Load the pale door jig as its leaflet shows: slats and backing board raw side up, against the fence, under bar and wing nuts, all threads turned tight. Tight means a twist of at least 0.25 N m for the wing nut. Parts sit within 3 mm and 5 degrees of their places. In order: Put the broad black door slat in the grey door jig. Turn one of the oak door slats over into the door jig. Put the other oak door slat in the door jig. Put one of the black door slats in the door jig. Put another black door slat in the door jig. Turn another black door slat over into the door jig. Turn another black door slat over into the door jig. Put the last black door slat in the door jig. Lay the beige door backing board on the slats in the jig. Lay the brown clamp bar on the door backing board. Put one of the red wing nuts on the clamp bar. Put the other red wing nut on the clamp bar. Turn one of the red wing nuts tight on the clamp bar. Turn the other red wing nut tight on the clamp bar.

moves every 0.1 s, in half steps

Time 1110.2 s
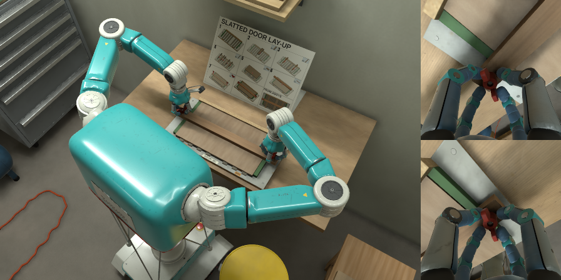C557 R552781420499600500451499413026t500480623i520500623m500520623r480500623e579727353 L466782475500600499578499437026t500520624i520500623m500480623r480500623e407719517

L501496498502520501500
Rt500503500 L501498498502520501500
L499498497500520500500
L499498497500498500500r503500499
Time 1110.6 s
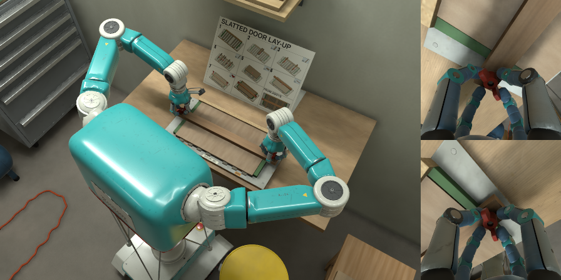C557 R552781420500600500451499413026t500480623i520500623m500520623r480500623e579727353 L466782475499600499570500428026t500520624i521500624m500480623r476500624e408719517

Lr505500499
Li498500499
L501496498r506500498
Lr507500498
Rt500499499i503500500m500502500r497500500 Lt500503500i501500500m500497501r504500498
R499498497500494500500t500490499i511500500m500511500r489500500 L501496498500492500500t500511499i510500499m500489500r496500498
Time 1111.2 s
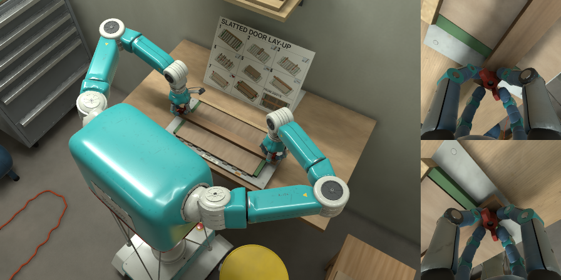C557 R552781420500600500451499413027t500480623i520500623m500520623r480500623e579727353 L466782475499600500573500431027t500521624i521500623m500480623r477500624e408719517

R499496497500486500500t500488499m500513500 L501494498500484500500t500510500i511500499r494500498
R501492498500478500500t500489499m500510500 L501490498501474498500t500507500i512500499r493500498
R500488500500472500500t500496500m500504500 L498484499500468500500i506500500r495500500
R498476499500474500500 L496466498500474500500i501500501
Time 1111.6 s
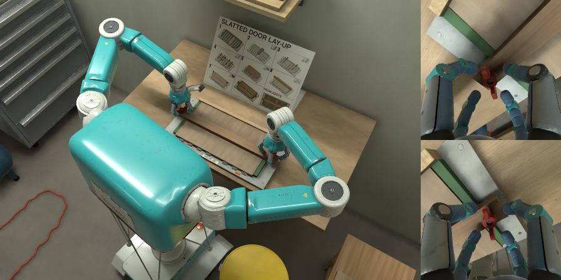C557 R552780420500600499463499407049t500468622i530500623m500531623r470500623e579727353 L466781475500600500582500443046t500530623i532500622m500470623r471500622e407718517

R498462499500480500500t500501501 L494448499500484500500
R502450490502490501500 L477438503r499500501
R509446478 L457436508
R517442460 L441436512i499500500
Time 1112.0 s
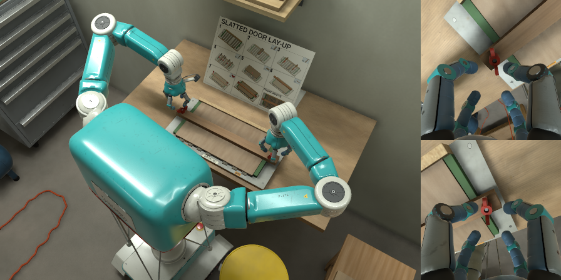C557 R553771418500600500474500403049t500469623i531500623m500531623r470500623e578722350 L462769476500600499587500451048t500531623i532500623m500469623r469500623e401712516

R525444446 L434438511
R528448440 L444450509e434472487
R527454442 L463468506e455480489
R521464455 L481484503
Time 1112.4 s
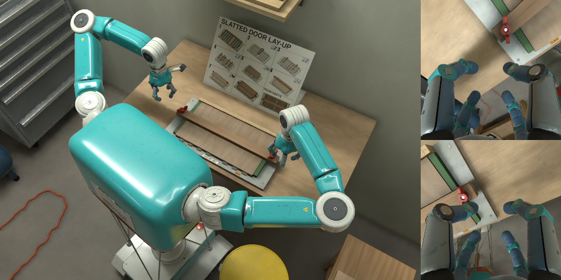C557 R559760406500600500474500403049t500469623i531500623m500531623r470500623e576716336 L450759479500600500587500451048t500531623i531500623m500469623r469500623e387706514

R514476471
R506488485
R502494494
hold
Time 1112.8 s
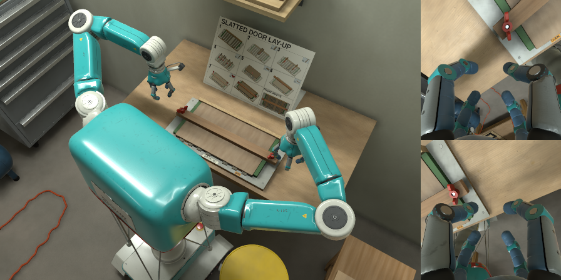C557 R561757402500600500474500403049t500469623i531500623m500531623r470500623e575714332 L450758479499600499587500451048t500531623i531500623m500469623r469500623e386706513

hold
hold
hold
hold
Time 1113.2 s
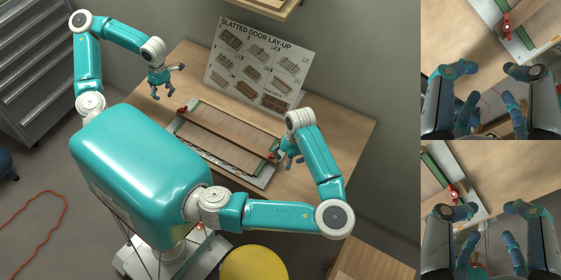C557 R561757402500600500474500403049t500469623i531500623m500531623r470500623e575714332 L450758479499600499587500451048t500531623i531500623m500469623r469500623e386706513

hold
hold
hold
hold
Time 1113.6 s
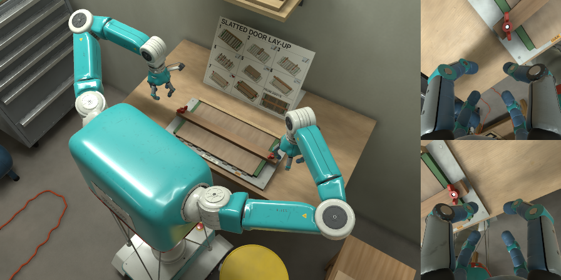C557 R561757402500600500474500403049t500469623i531500623m500531623r470500623e575714332 L450758479499600499587500451048t500531623i531500623m500469623r469500623e386706513

done
